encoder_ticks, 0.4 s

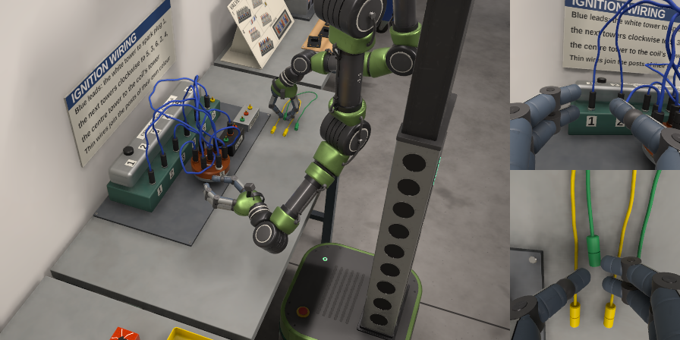R joints 5 -19 94 16 -40 153, 376 -228 21, -4 -2 -100, -97 -22 4, 10, tips 0 -13 144, 12 14 146, -12 14 146. L joints 62 -11 64 85 -109 -43, 395 317 162, 98 -10 16, -10 -99 0, 28, tips 0 23 146, 12 -22 147, -12 -22 147. Torso joints 824. Base. Camera -206 1464 1420, 28 -68 -68, -93 -38 0
2102,1832,3120,2232,1594,3792,10,0,-13,144,12,14,146,-12,14,146,2750,1921,2779,3011,813,1562,28,0,23,146,12,-22,147,-12,-22,147,824,0,0,2048

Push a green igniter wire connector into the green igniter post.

2142,1848,3080,2275,1608,3724,16,0,-17,145,12,16,147,-12,16,147,2750,1921,2779,3011,813,1562,27,0,23,146,12,-21,146,-12,-22,147,824,0,0,2048
